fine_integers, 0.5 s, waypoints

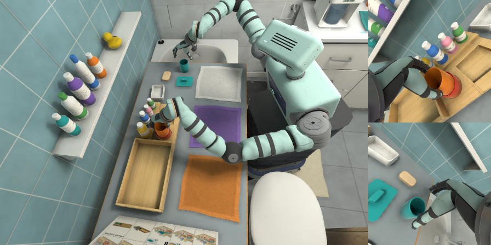R 526 -408 906, 0 0 -100, 88 -48 0, 81, tips 13 -10 104, 18 87 104, 3 88 105. L 704 17 913, 1 2 -100, -95 32 -1, 56, tips 12 -7 105, 18 -77 106, 3 -75 105. Base. Camera 588 478 1693, 1 -50 -86, -98 18 -11
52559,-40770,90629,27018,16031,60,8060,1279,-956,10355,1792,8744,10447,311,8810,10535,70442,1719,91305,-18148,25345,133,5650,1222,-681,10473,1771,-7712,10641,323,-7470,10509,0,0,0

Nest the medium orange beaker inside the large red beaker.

52571,-40759,90630,27008,16025,52,8060,1292,-998,10352,1786,8749,10444,317,8829,10533,70472,1745,90027,-18153,25347,133,4170,1230,-1886,10426,1671,-7612,10641,410,-6426,10400,-5,0,1
